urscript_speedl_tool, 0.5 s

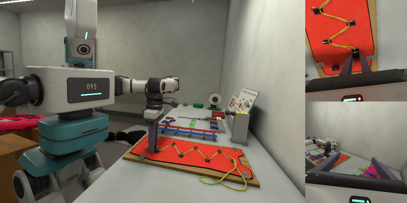R -314 -47 268, 97 12 20, 20 3 -98, 128. L 14 300 672, 0 100 0, -29 0 -96, 27. Base. Camera 1131, 1 16 99, 100 -5 0

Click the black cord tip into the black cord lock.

speedl(in_tool([0.000, 0.000, 0.000, 0.00, 0.00, 0.00]), a=5) # right
rq_move(0) # right
speedl(in_tool([0.008, 0.001, 0.000, 0.00, 0.00, 0.00]), a=5) # left
rq_move(255) # left
set_base([0.000, 0.000, 0.000])
